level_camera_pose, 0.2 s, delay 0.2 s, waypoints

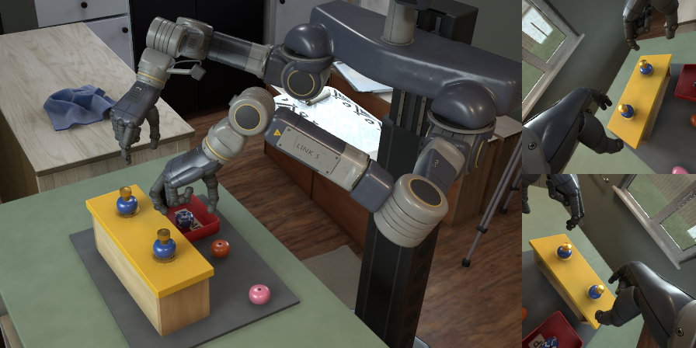R -227 686 1131, 0 100 0, -57 0 -82, 40, tips 15 9 125, 15 84 125, 6 44 74, -10 41 66, -21 39 59. L -113 690 949, 0 100 0, 100 0 -2, 68, tips 15 -5 124, 24 -88 125, 7 -88 126, -10 -41 66, -22 -39 59. Base. Camera 957, 2 54 84, 100 -3 0
R443671533500600500443500418040t500500500i500500500m500500500r500500500l500500500 L472672487500600500600500498068t500500500i500500500m500500500r500500500l500500500 B500500500

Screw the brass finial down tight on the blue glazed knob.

done
